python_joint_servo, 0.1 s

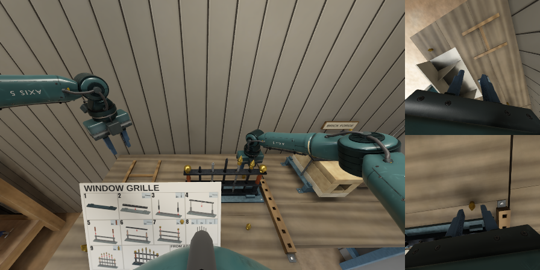R joints 82 29 -113 64 -84 63 31, 557 -223 63, 0 0 -100, 8 -100 0, 38. L joints 123 51 -125 98 -71 79 91, 471 286 300, 0 0 -100, 78 -63 0, 38. Torso joints 498. Base. Camera 116 0 620, 80 0 -60, 0 -100 0
right.servo_j([1.431, 0.502, -1.973, 1.118, -1.473, 1.094, 0.542])
right.gripper.move(0.038)
left.servo_j([2.151, 0.885, -2.187, 1.716, -1.234, 1.387, 1.581])
left.gripper.move(0.038)
torso.move(0.498)
base.move(0.000, 0.000, 0.000)

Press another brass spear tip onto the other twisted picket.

right.servo_j([1.384, 0.477, -1.975, 1.072, -1.481, 1.062, 0.529])
